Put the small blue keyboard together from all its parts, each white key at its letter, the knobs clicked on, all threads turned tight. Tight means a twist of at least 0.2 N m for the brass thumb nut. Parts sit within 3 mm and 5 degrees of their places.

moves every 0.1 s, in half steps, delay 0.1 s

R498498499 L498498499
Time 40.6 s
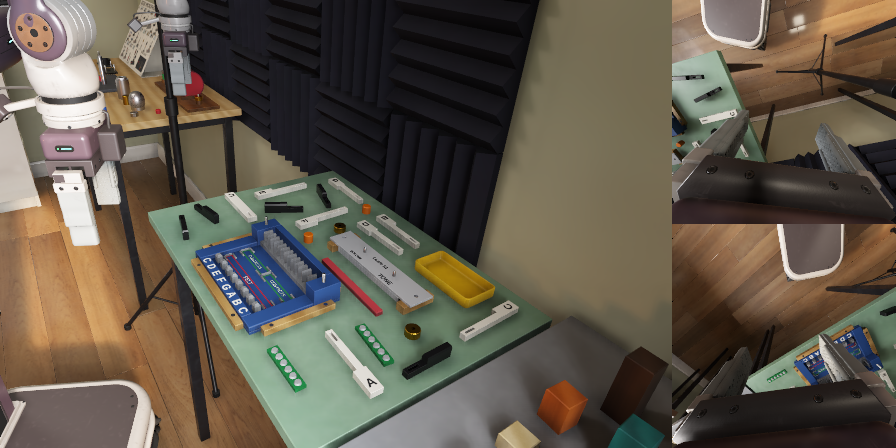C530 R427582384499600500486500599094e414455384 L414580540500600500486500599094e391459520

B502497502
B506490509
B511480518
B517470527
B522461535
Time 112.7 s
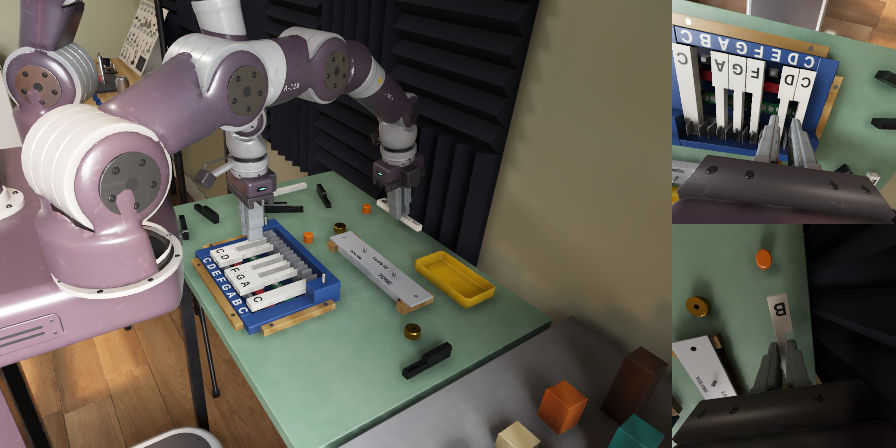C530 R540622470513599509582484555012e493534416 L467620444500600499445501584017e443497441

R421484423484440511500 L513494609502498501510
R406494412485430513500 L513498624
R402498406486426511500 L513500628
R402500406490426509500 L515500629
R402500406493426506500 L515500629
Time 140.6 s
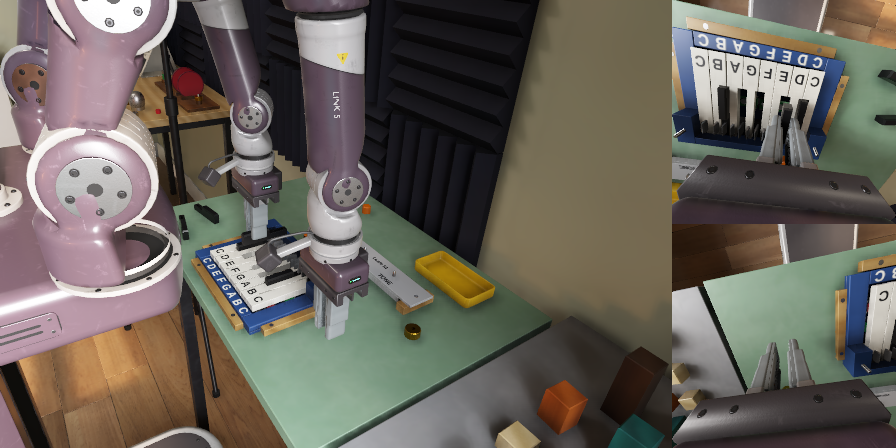C530 R503619377499600500445500584016e489493372 L470619439499600500446500584011e444497438

L498500499
hold
hold
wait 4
L498502499
L498506499
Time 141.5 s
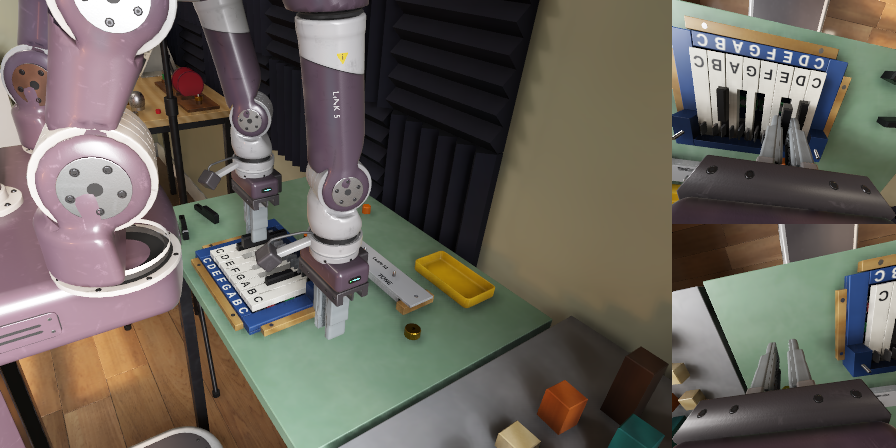C530 R503619377499600500446500584016e489493372 L470620439500600500446500584011e445498438

L498514499500498500500
L498520499
L498522499
L498522499501500498500
L497520501
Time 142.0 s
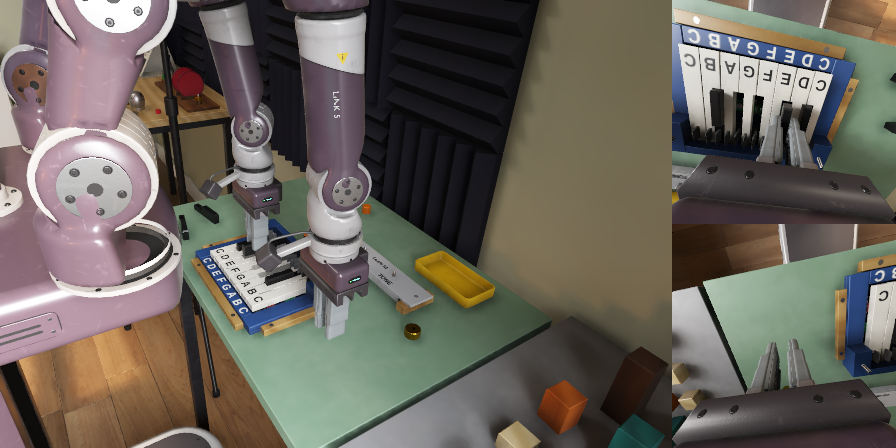C530 R503619377499600500446500584016e489493372 L470625439500600500445500584011e447501438

L498516499
L498510499
hold
hold
L497500501500500500510
L497500501500500500505
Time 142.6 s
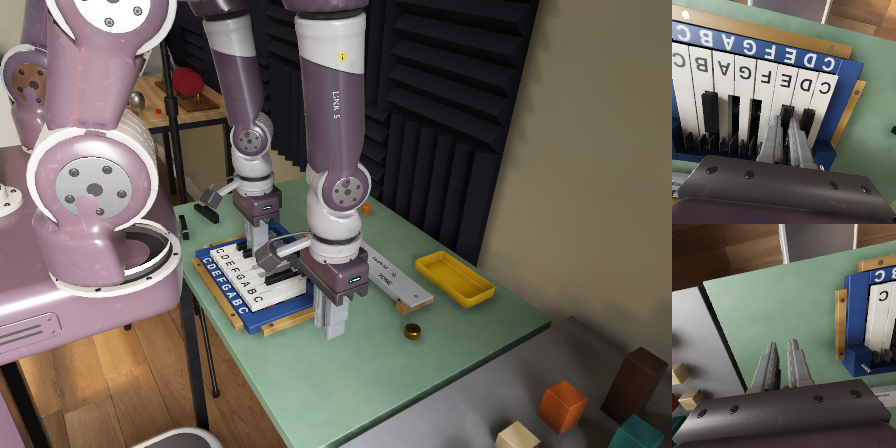C530 R503619377499600500446500584016e489493372 L470628439500600500445500584011e450504438

hold
hold
L498498499
L498494499
L498486499
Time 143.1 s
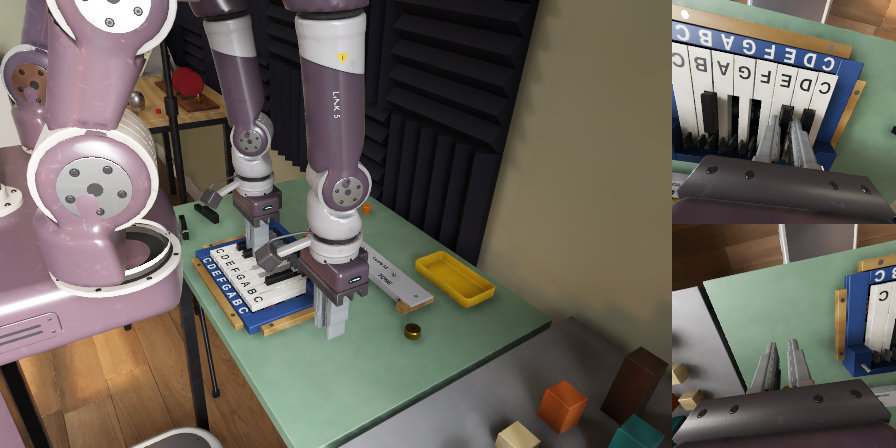C530 R503619377499600500446500584016e489493372 L470628439500600500445500584016e450504438

L497468501
L497456503500498500500
L489458506500490500500
L474470515500478500500
L449484532500454500500
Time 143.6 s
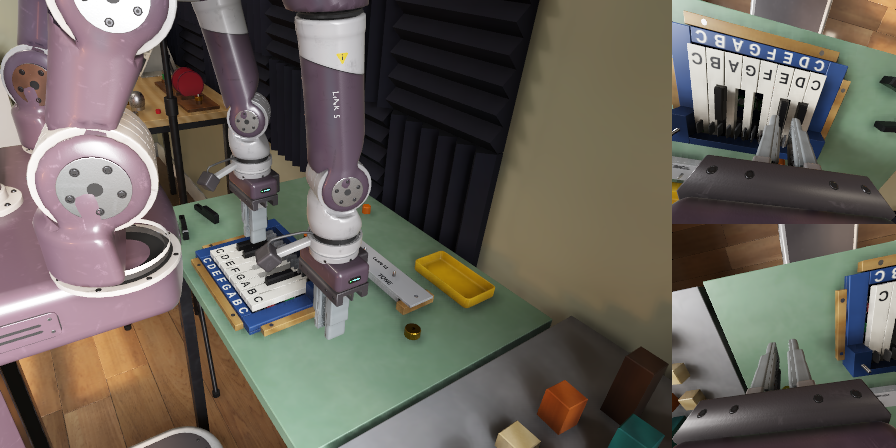C530 R503619377499600500446499584016e489493372 L469620440500600500441500581016e445498438

L424494547500432500510
L407500555499418502500
L401500559500412500500
L401498561502408501500e449490550
Re498500499 L399500560501408503500e441496548
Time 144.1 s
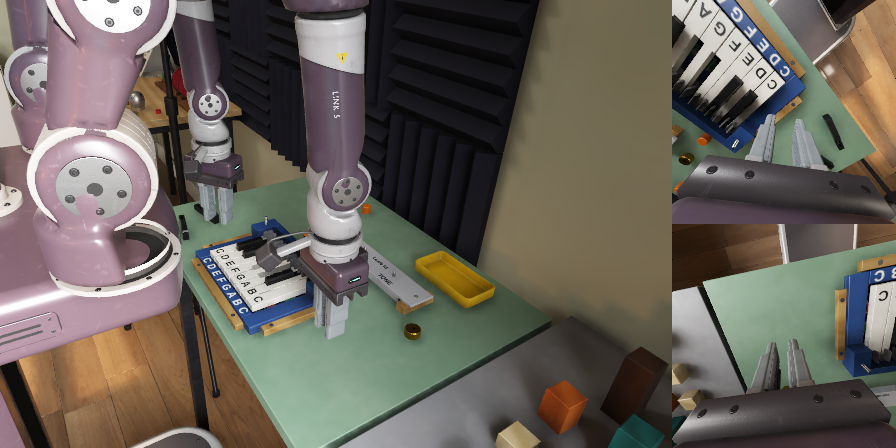C530 R503619377499600500446499584016e489493372 L447618453501600500403501525026e435493447

Re502500501 L408506553499418502500e440504546
L425510545500432500500
L451520531500454500500
L474528515500478500500
L491522505500492500500
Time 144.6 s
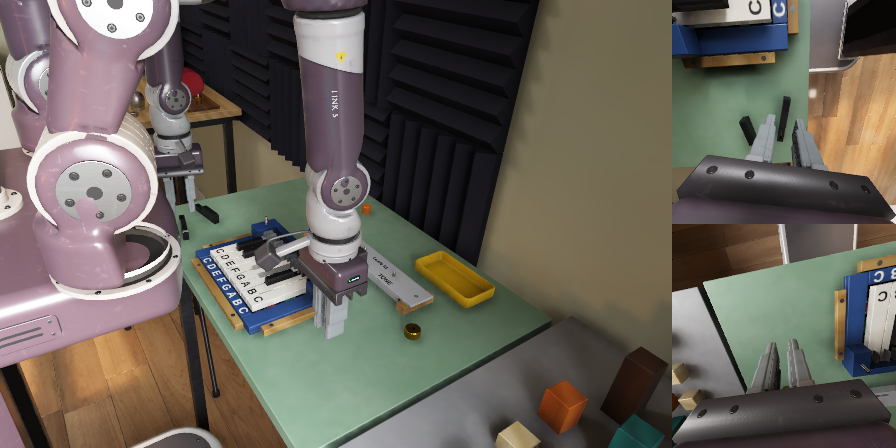C530 R503619377499600500446500584016e489493372 L428622465500600500406500466026e423495459

L498512499
hold
hold
hold
hold
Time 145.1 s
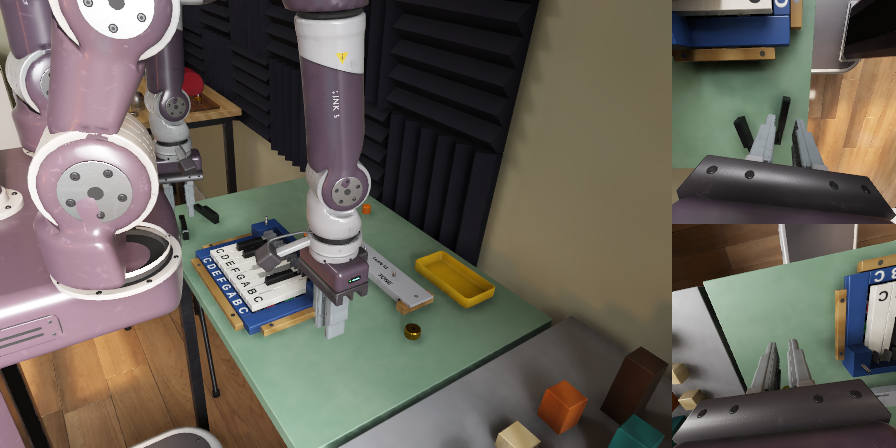C530 R503619377499600500445500584016e489493372 L428625465500600500407500464026e425498462

hold
L500504500
L501512498e516512509
L501522498e528524517
L501530498e529532519
L500528500e521530516
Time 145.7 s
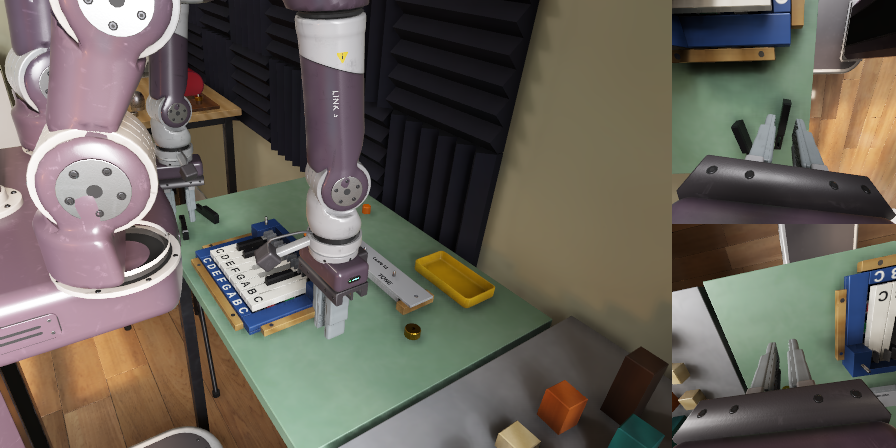C530 R503619377499600500446500584016e490493372 L428628465500600500407500464026e428500464

L500518500
L498508499
hold
hold
hold
L500498500500502500482
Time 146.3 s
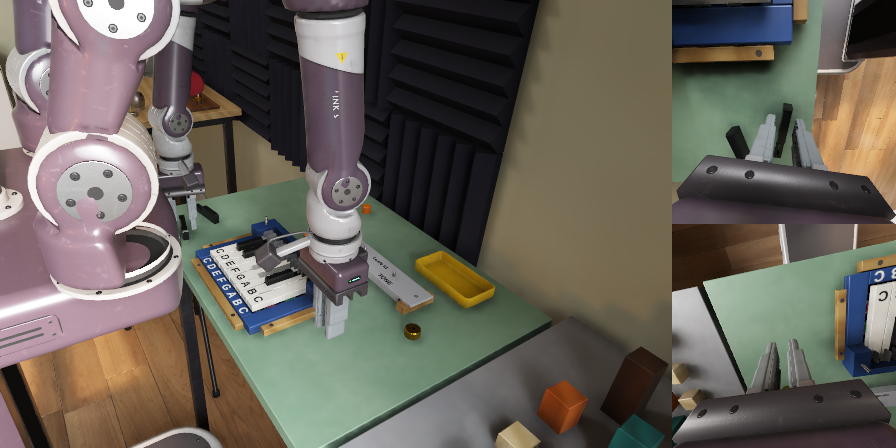C530 R503619377499600500446500584016e489493372 L428632465500600500407500464026e431505467

hold
hold
hold
L498496499
L498492499500500500496
L498476499500500500504
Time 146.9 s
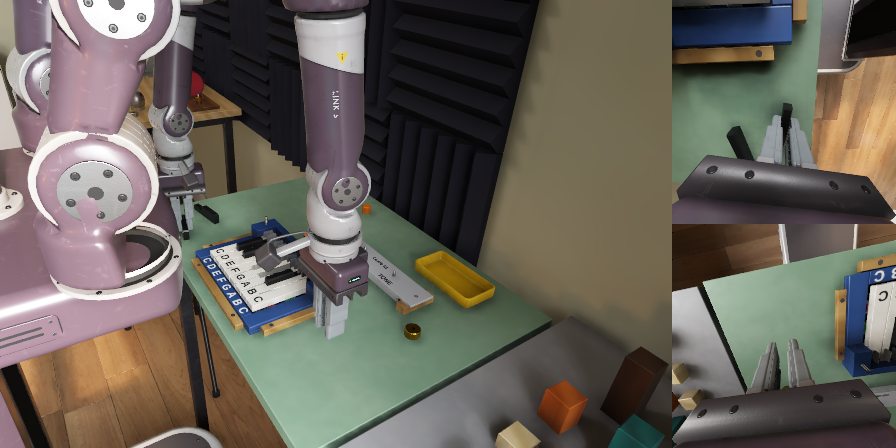C530 R503619377499600500446500584016e489493372 L429632465500600500406500465011e431505467

L498454499
L503438493500504500500
L513432486500512500500
L536444472500530500500
L565466452500556500500
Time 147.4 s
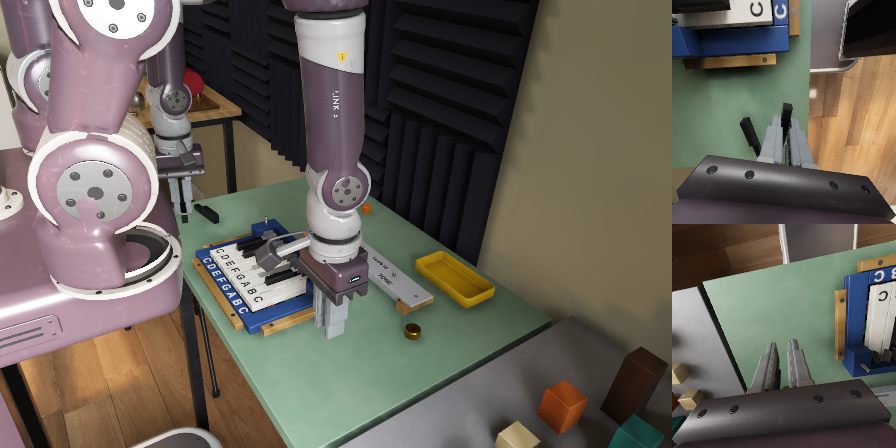C530 R503619377499600500446500584016e489493372 L430619464500600500405500469011e424493459

L588486436500574500500
L601496425498584499500
L607500418498588499500
L607500418498588499500
L601500420498586499500
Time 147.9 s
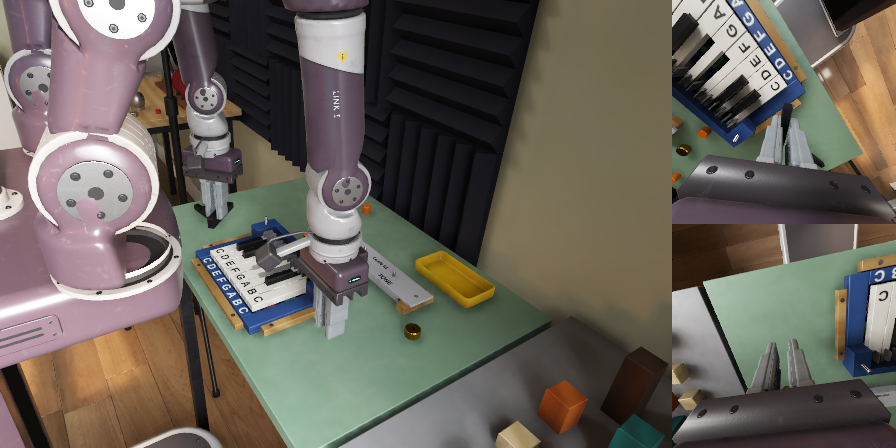C530 R503619377499600500446500584016e489493372 L453615448499600501405499533011e434491443

L594504426496582498500
L574510441496564498500
L548520462498542499500
L523522482498522499500
L508516493
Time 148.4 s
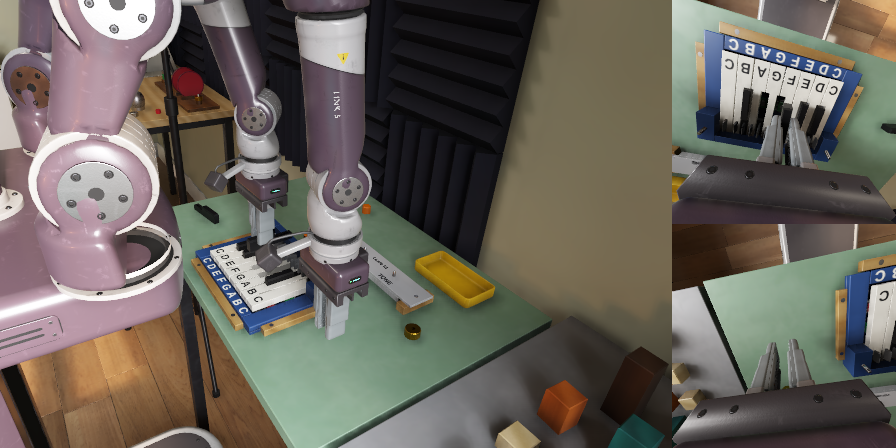C530 R503619377499600500445500584016e489493372 L474617432499600501443499582011e445497433

L501508498
hold
hold
hold
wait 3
L498502499
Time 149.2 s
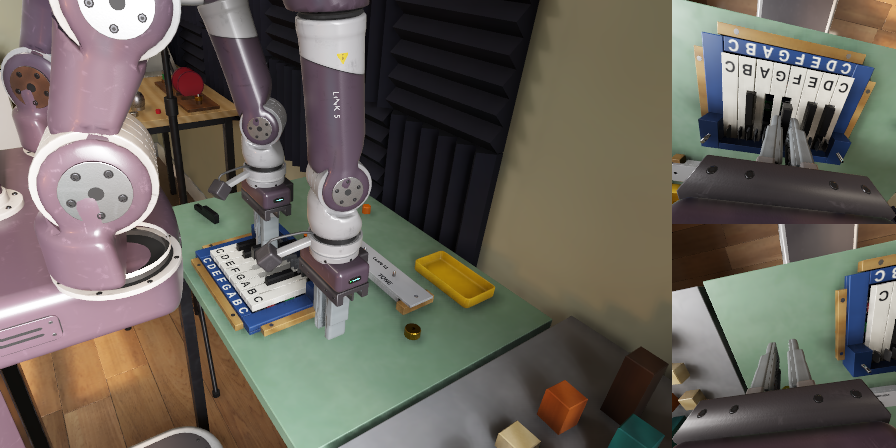C530 R503619377499600500446500584016e489493372 L476620431500600500446500584011e447499432

L498506499
L498512499
L498518499
L497524501
L497524501
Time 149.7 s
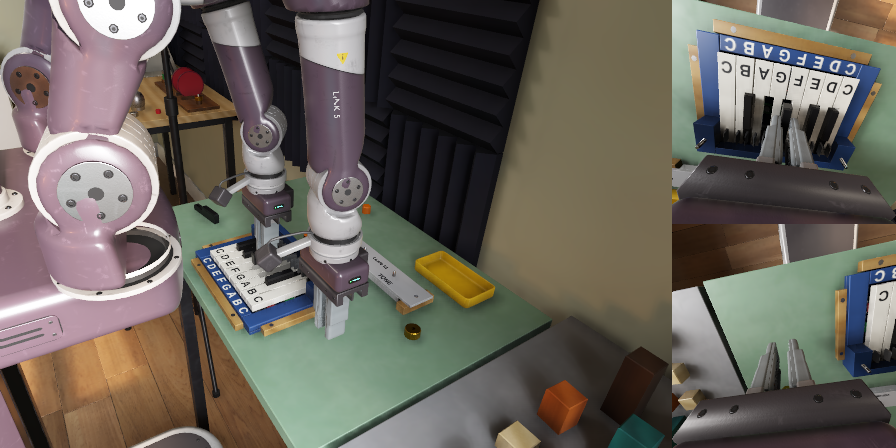C530 R503619377499600500446500584016e489493372 L476623431499600500446500584011e449501432

L497520501
L498516499
L498510499
hold
hold
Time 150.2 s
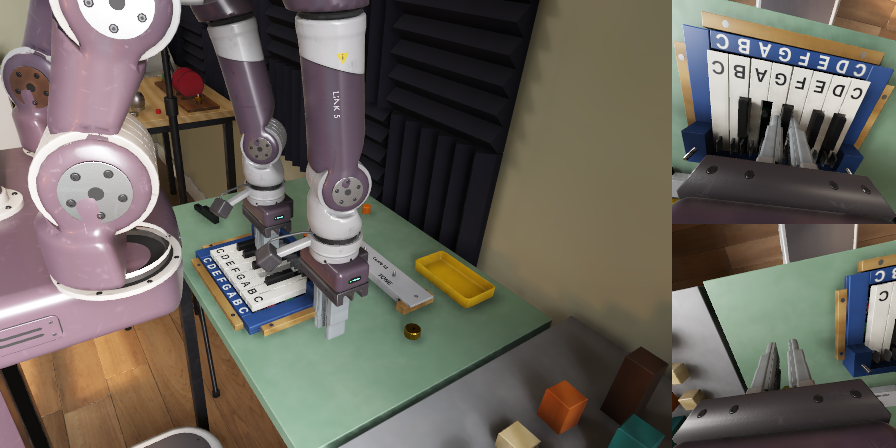C530 R503619377499600500445500584016e489493372 L476628431500600500445500584011e451505432

L497502501500500500510
L497502501500500500505
hold
hold
L498496499
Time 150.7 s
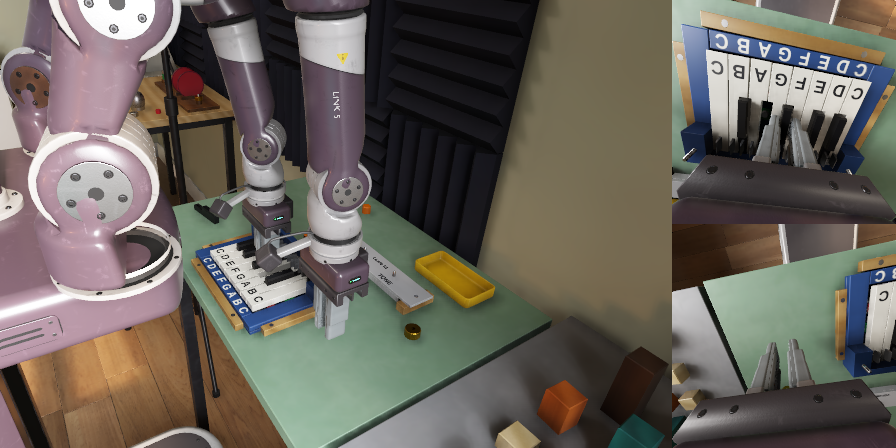C530 R503619377499600500446499584016e489493372 L476628431500600500446500584016e451506432

L498492499
L497478501
L497460501
L493454506500496500500
L487464514500486500500
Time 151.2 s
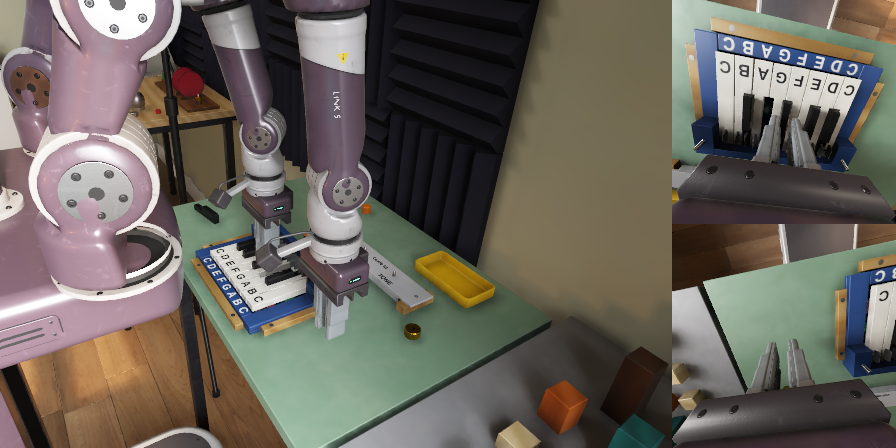C530 R503619377499600500446499584016e489493372 L476622431500600500445500584016e449502432

L472478533500466500500
L456490559500442500500
L441496579500424500510
L431498590500414500500
L428500593502410501500
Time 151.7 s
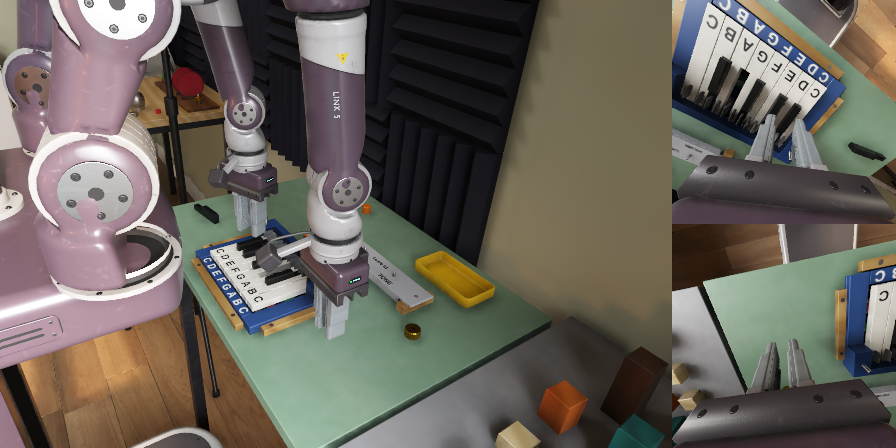C530 R503619377499600500446499584016e489493372 L465618445501600500413501549026e442496440

L428500593501408503500
L428500593501408503500
L429500591502408501500
L432502588502412501500
L435504583504418502500
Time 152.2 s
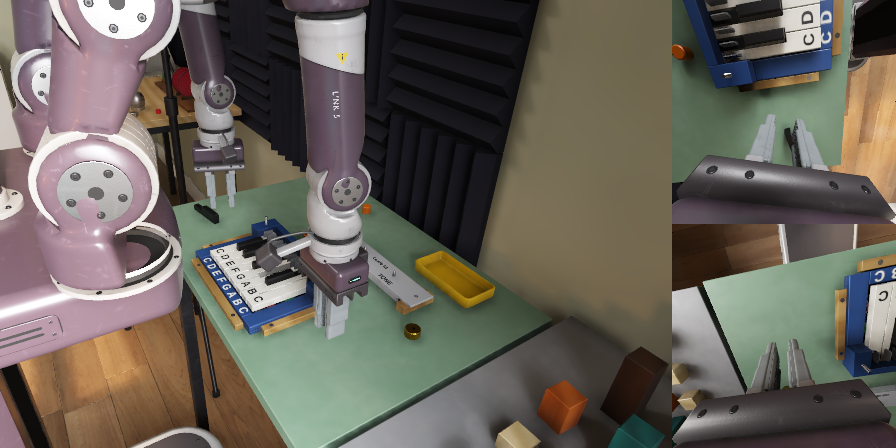C530 R503619377499600500446499584016e489493372 L447619469500600499405500468026e432494458

L448512567504434502500
L469524541502460501500
L485528519501482503500
L492522507502494501500
L497512501
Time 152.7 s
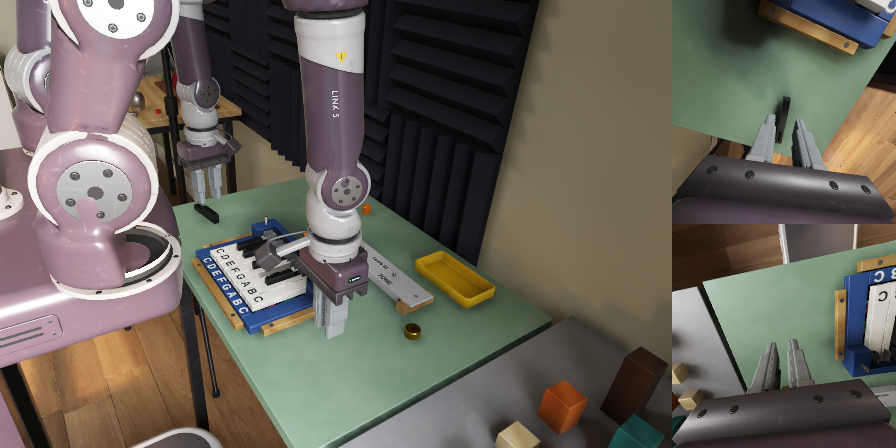C530 R503619377499600500445500584016e489493372 L438624481500600499426499432026e428498470

L498502499
hold
hold
hold
hold
L498504499
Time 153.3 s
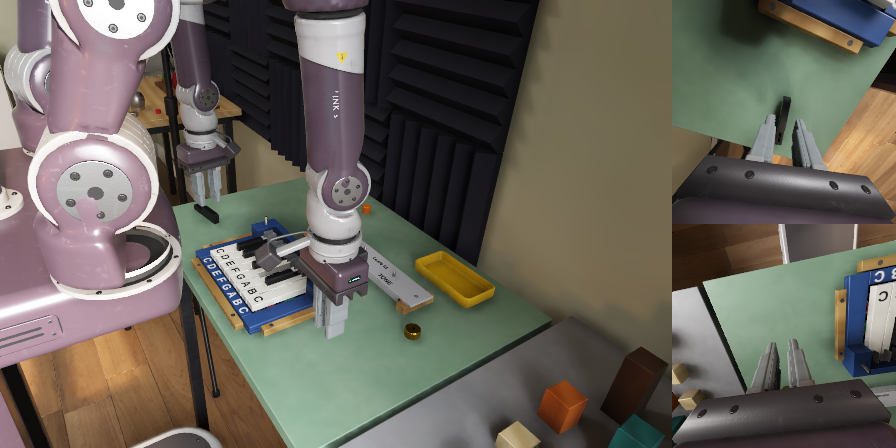C530 R503619377499600500445500584016e489493372 L438625481500600500426500432026e428499471

L499510497500498500500
L501522498
Re502500501 L501530498e510530507
Re504500502 L499526497e504528502
L498516499e500518500
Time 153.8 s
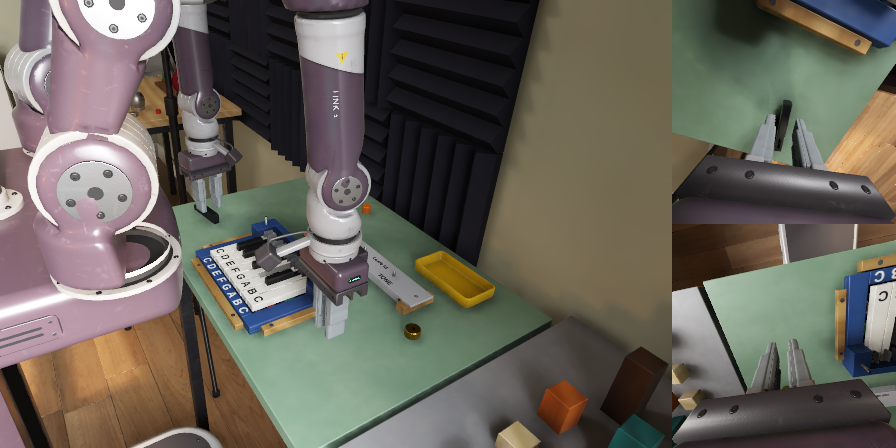C530 R503619377499600500446500584016e490493372 L438629481500600500427500432026e430503473

Re500500500 L498506499e500508500
hold
hold
hold
L498500499500500500482
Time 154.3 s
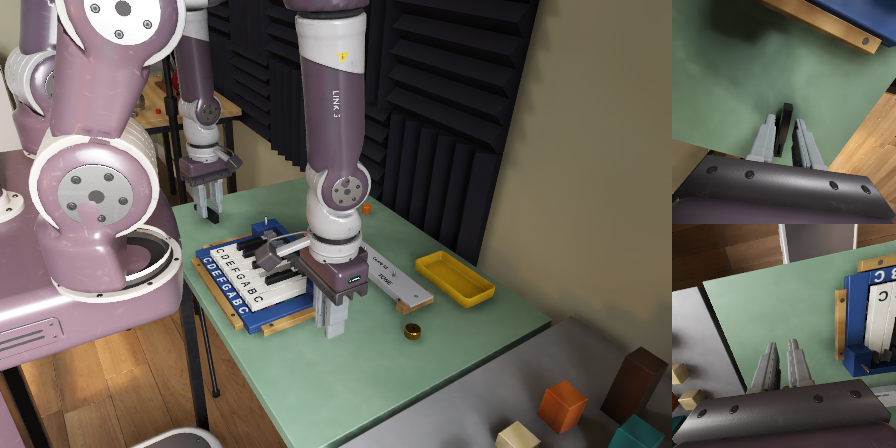C530 R503619377499600500446500584016e490493372 L438632481500600500427500432026e430506472

hold
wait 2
L498496499500500500496
L498492499500500500504
L498476499
L498452499
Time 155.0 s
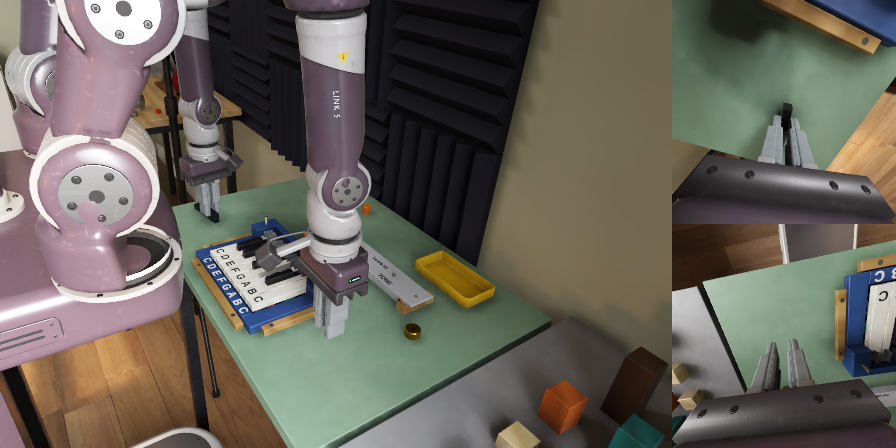C530 R503619377499600500446500584016e490493372 L438631481500600500427500432011e430505472

L503436493500506500500
L510434483500514500500
L526446461499532502500
L547466433499558502500
L563486412498578499500
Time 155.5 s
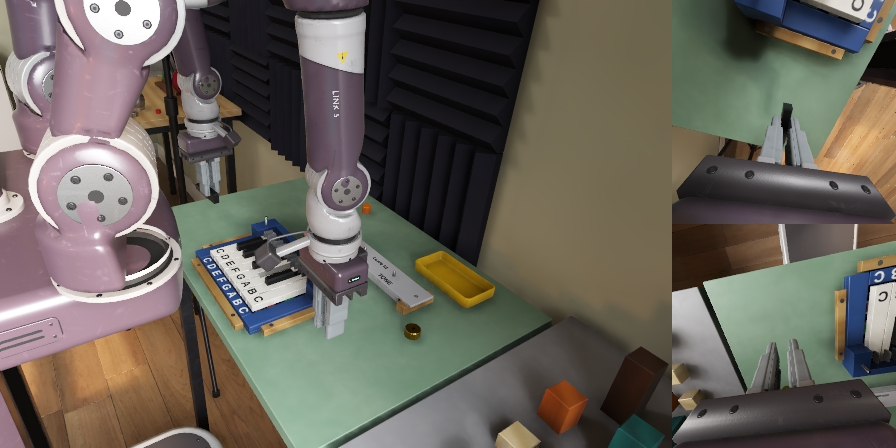C530 R503619377499600500446500584016e490493372 L441617477500600501419500441011e425493462

L571496400498588499500
L573498397498590499500
L571500394496592498500
L574500393496594500500
L573500395496594500500
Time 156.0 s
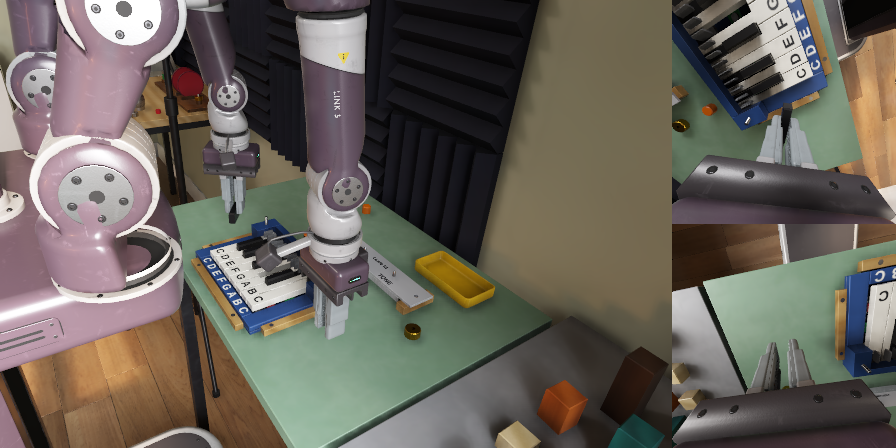C530 R503619377499600500446500584016e490493372 L459615453499600502401499514011e435493445

L569502399496588498500
L564504406496582498500
L551510424498566499500
L532520453498542499500
L515522476498522499500
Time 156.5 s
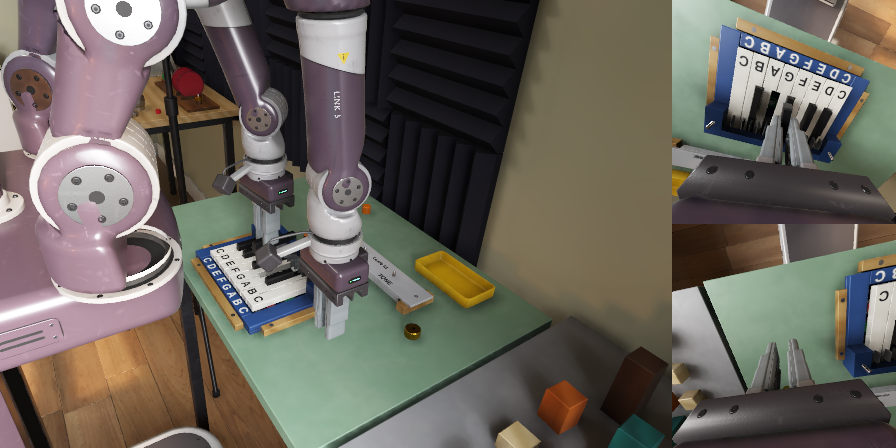C530 R503619377499600500445500584016e490493372 L477616428499600501438499578011e444498430

L504516491
L498508499
hold
hold
hold
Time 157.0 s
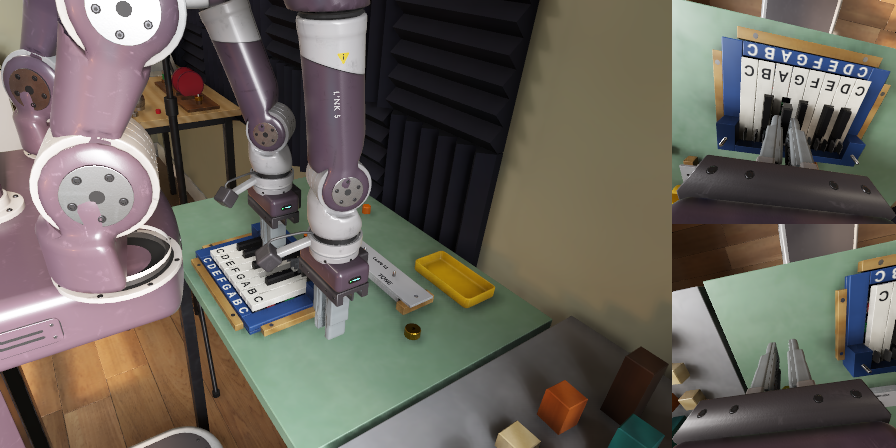C530 R503619377499600500446500584016e490493372 L479620425500600500446499584011e447501429

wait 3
L498502499
L498506499
L498512499
L498518499
L498522499
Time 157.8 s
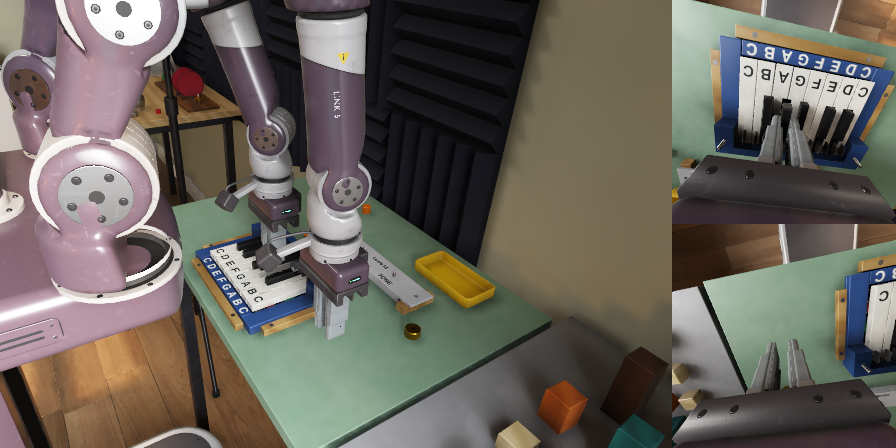C530 R503619377499600500446500584016e490493372 L480622425499600501446499584011e448502428

L497524501
L497522501
L498516499499498497500
L498508499
L497502501
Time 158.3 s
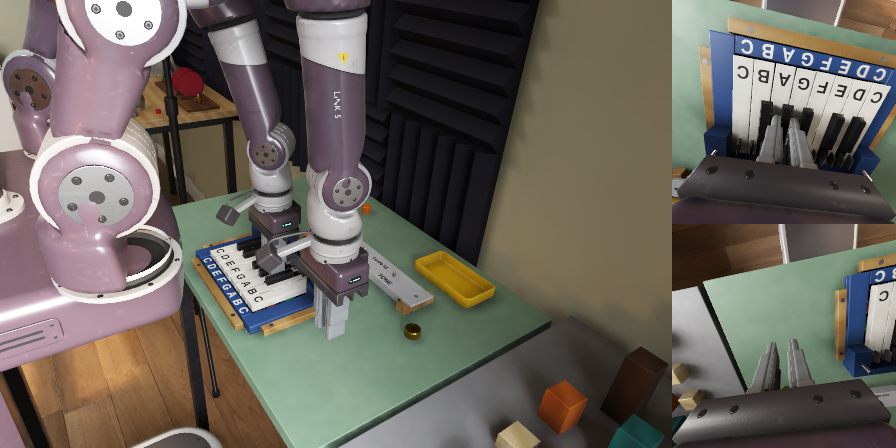C530 R503619377499600500446499584016e490493372 L480628425500600500445500584011e451507428

hold
hold
L497502501499500502510
L497502501499500502505
L498500499500500500500
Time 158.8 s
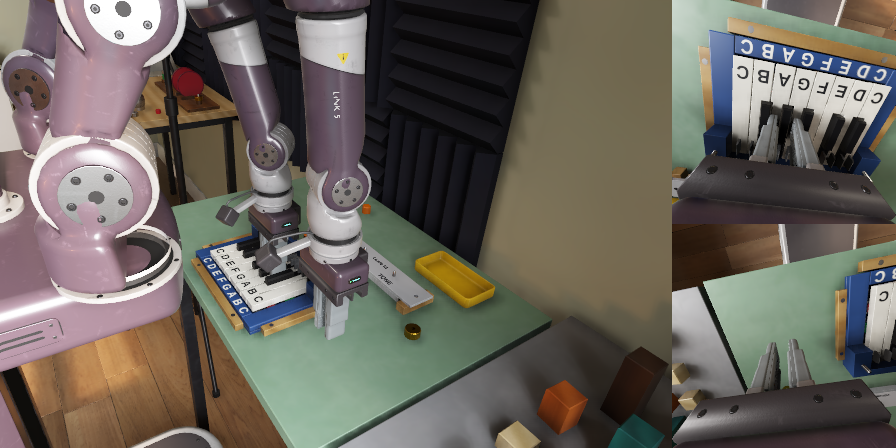C530 R503619377499600500446499584016e490493372 L479628425500600500445500584019e451507428

hold
L497496501
L497492501
R498498504498498499500 L497478501
R502498510498494499500 L498460499
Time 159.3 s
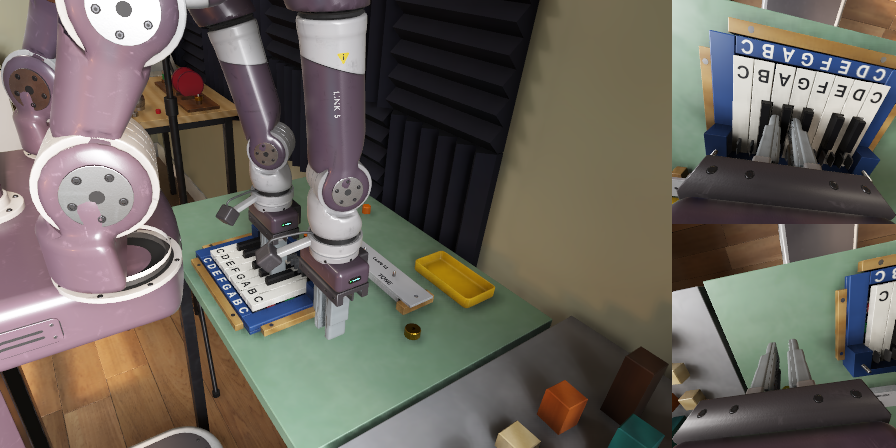C530 R503619377499600500445500584016e490493372 L479627425500600500445500584016e451507428

R508498530500476500500 L501454507500496500500
R521498560500452500500 L510464517500490500500
R533498587500432500540 L525480542500474500500
R540498608500418500540 L545490571500456500500
R543498615502412501540 L560498592500442500518
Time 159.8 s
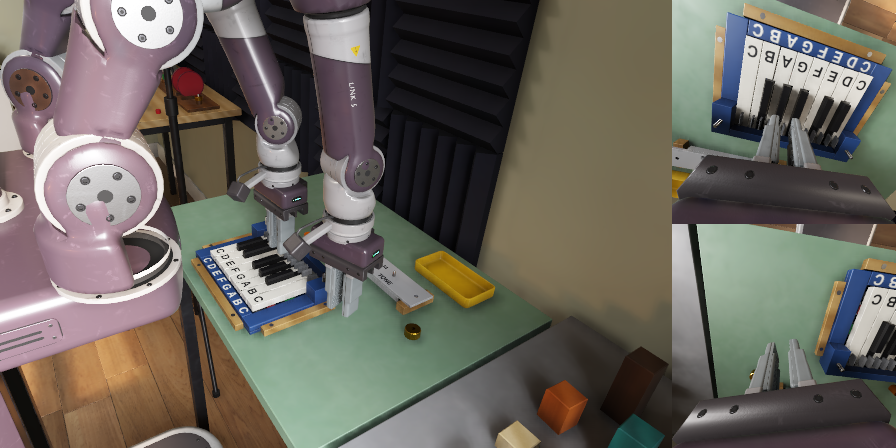C530 R509619391499600499417500556034e490495379 L484619431500600500434500575016e448501431

R544498618503410499517 L568500603500434500500
R544498618503408499500 L570500608502432501500
R543496615503408499500 L569498610503430499500
R541500608503414499500 L571498611503430497500
R535508592501426498500 L572500609503430497500
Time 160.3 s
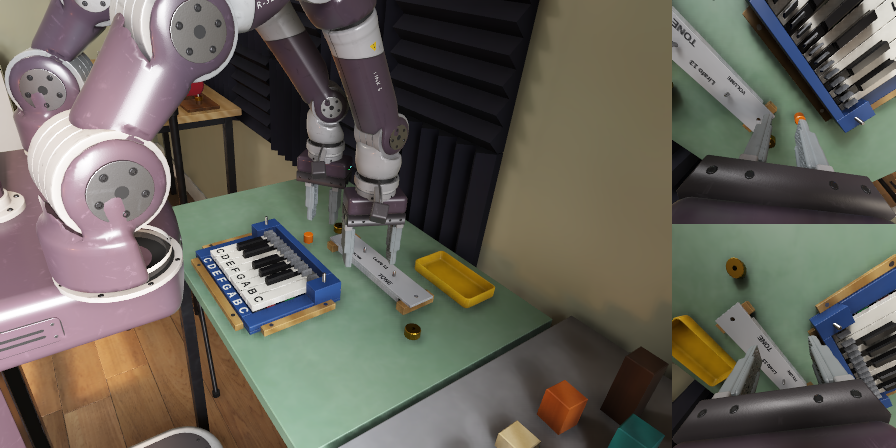C530 R521619422500600499403500476066e491503395 L502618459500600500403500524034e456508447

R525518566501446498500 L572500609502430495500
R513526534502472501500 L572500609504430491500
R505524513502490501500 L568502603504434491500
R499514502 L562506591504442491500
R498506499 L546516569504456491500
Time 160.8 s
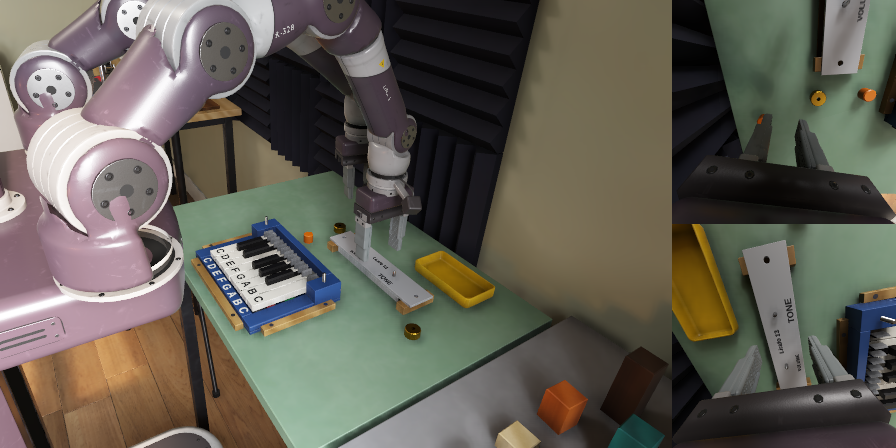C530 R526625434500600499416499446066e494513403 L521619488504600502408504462034e463524462

R498502499501500498500 L526526540503474493500
L511526516502490496500
L503518503
L501510498
hold
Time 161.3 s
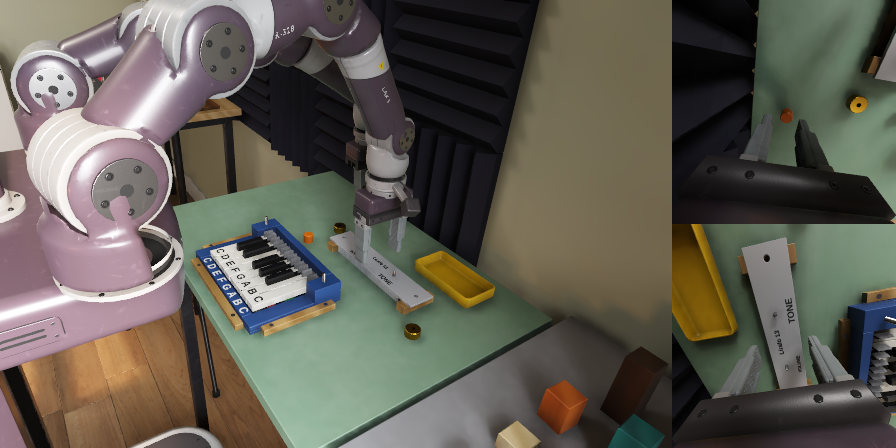C530 R526625434500600499416500446066e494513404 L526625496506600504415507447034e466536467

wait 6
R499498497
hold
hold
hold
R499502497 L496502498
R499510497 L496510498
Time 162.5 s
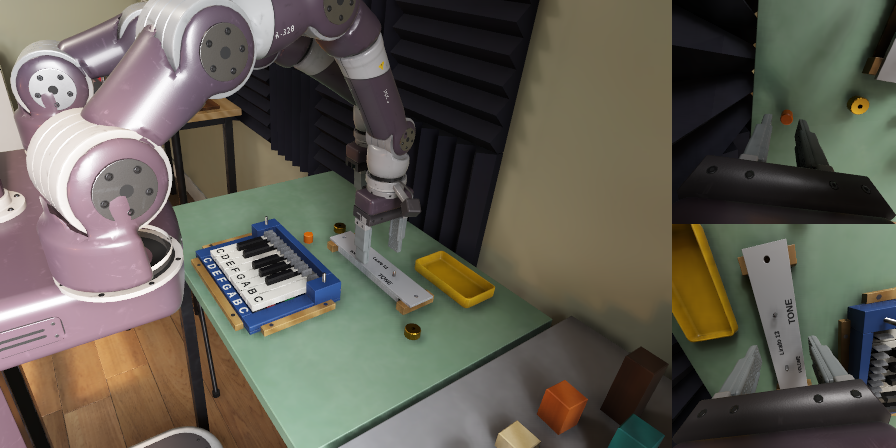C530 R526625434500600499416500446066e494513404 L526625495507600504415508448034e466537467

R499522497 L496522498
R499530497500498500500 L496532500
R499524497 L496530500
R499516497 L496524498
L497512497
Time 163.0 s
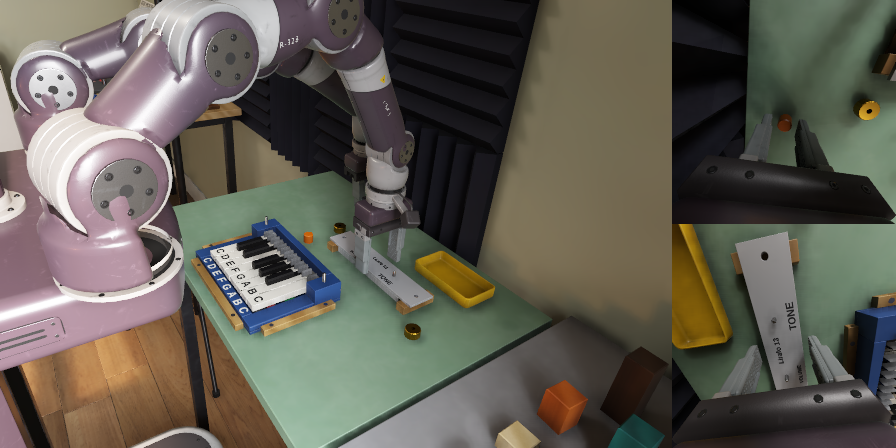C530 R526631434500600499417500445066e496518405 L526631496506600504415507448034e466541467

R496500498
hold
hold
L498498499500498500500
hold
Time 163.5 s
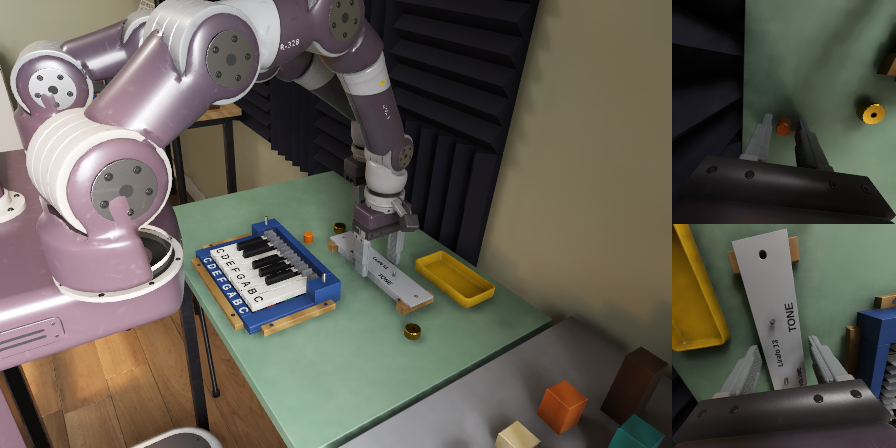C530 R526632434500600499417500445066e496518405 L526633495507600504415508448034e466542467

hold
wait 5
R499498497500500500478
hold
hold
hold
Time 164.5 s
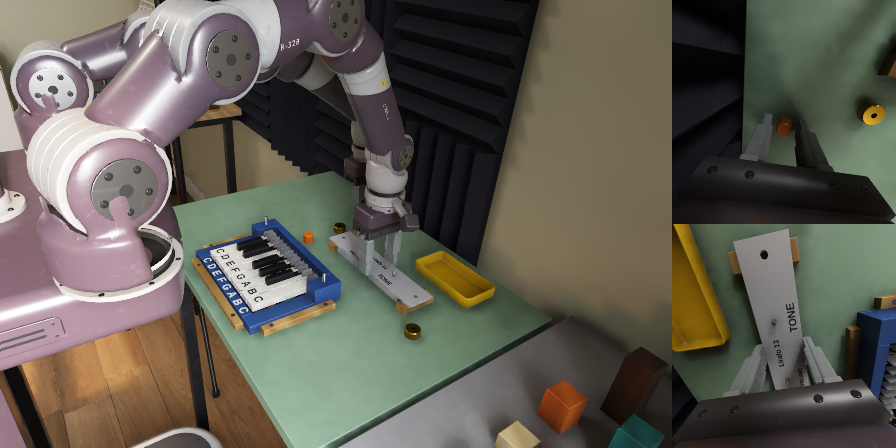C530 R526632434500600499417500445051e496518405 L526633495506600504416507447034e466543467

R500496500
R500492500
R498476499500500500490
R496452498
R489438500
R476440500
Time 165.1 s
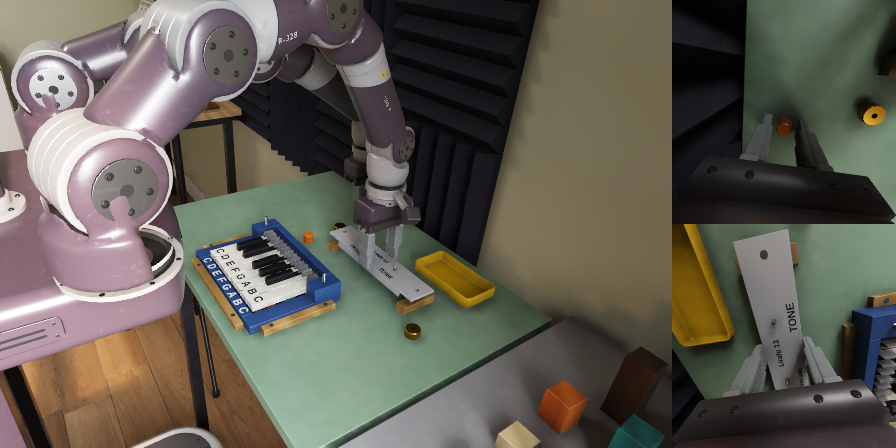C530 R526627434500600499417500445051e495514404 L526633495506600504416507447034e466543467

R451456502
R417476505 L498496499
R388490505
R373496505502502501500
R378500504501502503500
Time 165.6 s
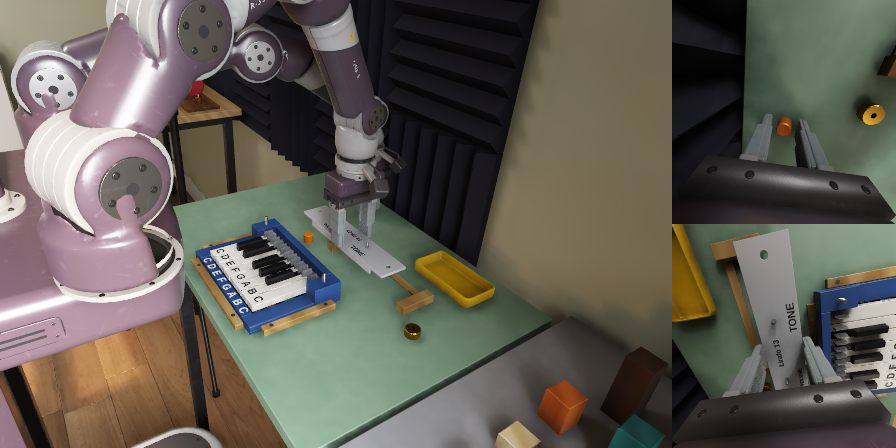C530 R510618435501600499417500445051e483503403 L526633495506600504416507447034e466542467

R394504503
R425506501
R458508501
R483508499
R495506498
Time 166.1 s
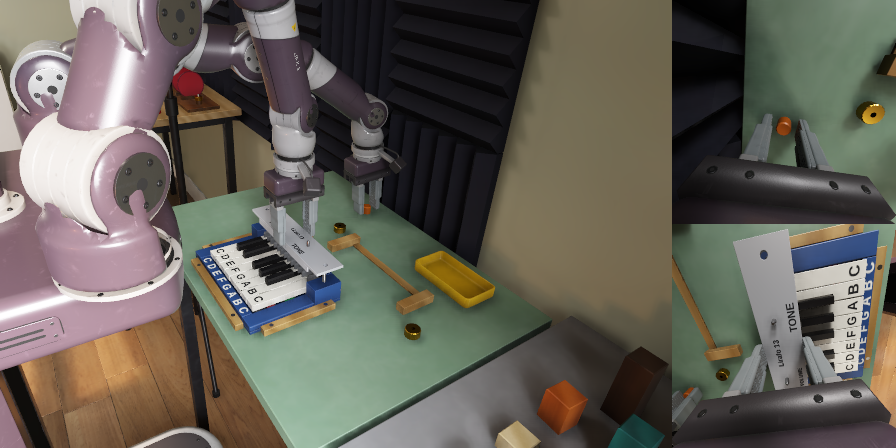C530 R487619436500600500416500446051e471499406 L525633495506600504416507447034e466543467

hold
hold
R498498499
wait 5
R501500498
R501504498
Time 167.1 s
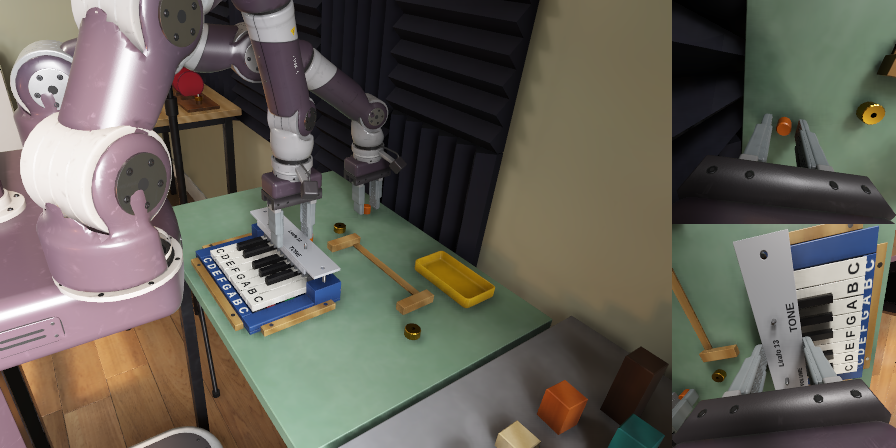C530 R486620435500600500416500446051e471500407 L526633495506600504416507447034e466543467

R502512496
R502518496
R501520498
R500520500
R498514499
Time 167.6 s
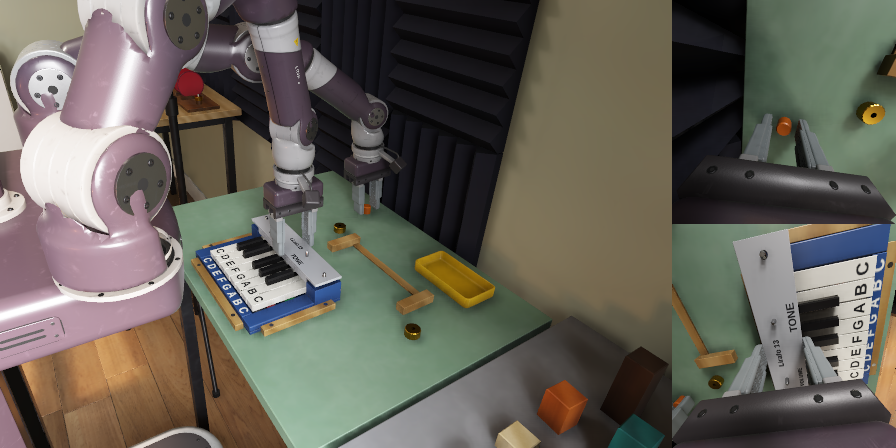C530 R487624435500600499416500445051e473503408 L526633495506600504416507447034e466543467

R498508499
hold
hold
hold
R499502497500500500510 L499498497500500500466
R499502497500500500509
